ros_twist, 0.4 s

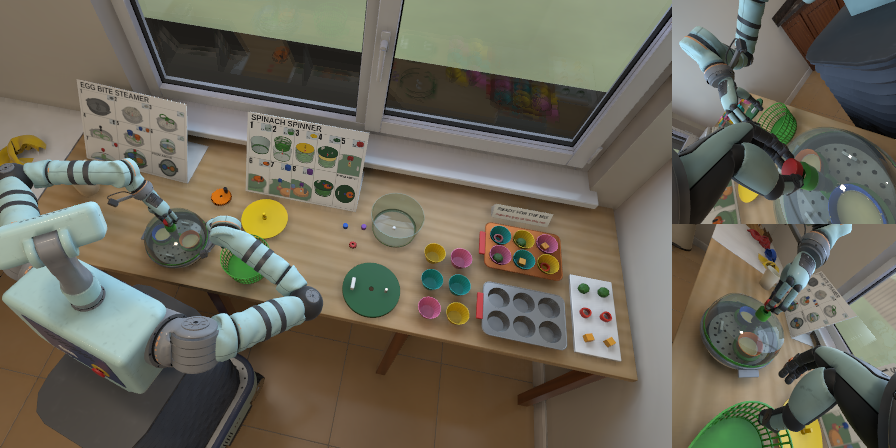R 402 -22 158, 0 0 -100, 50 86 0, 46, tips 13 10 104, 17 69 105, 4 69 105. L 381 157 160, 0 0 -100, 0 100 0, 18, tips 13 -23 104, 18 -54 105, 3 -53 105. Base. Camera -41 -602 1354, 47 20 -86, 44 -90 3

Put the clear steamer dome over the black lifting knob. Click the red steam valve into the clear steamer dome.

right_twist: {linear: {x: 0.000, y: 0.000, z: 0.000}, angular: {x: 0.00, y: 0.00, z: 0.00}}
right_gripper: {position: 0.046}
right_thumb: {thumb_x: 0.000, thumb_y: 0.000, thumb_z: 0.000}
right_index: {index_x: 0.000, index_y: 0.000, index_z: 0.000}
right_middle: {middle_x: 0.000, middle_y: 0.000, middle_z: 0.000}
left_twist: {linear: {x: 0.002, y: -0.001, z: -0.022}, angular: {x: 0.01, y: -0.01, z: 0.00}}
left_gripper: {position: 0.003}
left_thumb: {thumb_x: 0.000, thumb_y: 0.000, thumb_z: 0.000}
left_index: {index_x: 0.000, index_y: 0.000, index_z: 0.000}
left_middle: {middle_x: 0.000, middle_y: 0.000, middle_z: 0.000}
cmd_vel: {linear: {x: 0.000, y: 0.000}, angular: {z: 0.000}}
